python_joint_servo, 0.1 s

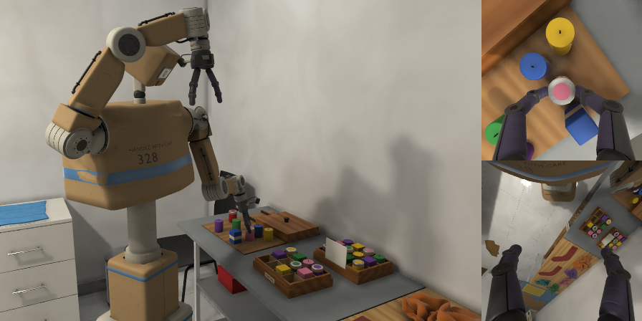R joints 161 -19 -126 52 58 104 -157, 239 57 709, 14 0 -99, 0 100 0, 126, tips 0 -74 146, 0 74 147. L joints 15 5 105 86 -7 -84 18, 94 625 66, 25 13 -96, 45 -89 0, 37, tips 0 27 146, 0 -27 146. Torso joints 680. Base. Camera 947 -972 781, -48 85 -21, 87 50 1
right.servo_j([2.806, -0.333, -2.192, 0.900, 1.016, 1.811, -2.736])
right.gripper.move(0.126)
right.move_thumb(0.000, -0.074, 0.146)
right.move_index(0.000, 0.074, 0.147)
left.servo_j([0.259, 0.081, 1.836, 1.506, -0.121, -1.459, 0.307])
left.gripper.move(0.037)
left.move_thumb(0.000, 0.027, 0.146)
left.move_index(0.000, -0.027, 0.146)
torso.move(0.680)
base.move(0.000, 0.000, 0.000)

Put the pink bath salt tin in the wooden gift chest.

right.servo_j([2.807, -0.333, -2.194, 0.903, 1.020, 1.807, -2.734])
left.servo_j([0.280, 0.085, 1.793, 1.506, 0.140, -1.456, 0.088])
left.gripper.move(0.022)
left.move_thumb(0.000, 0.005, 0.138)
left.move_index(0.000, 0.006, 0.133)
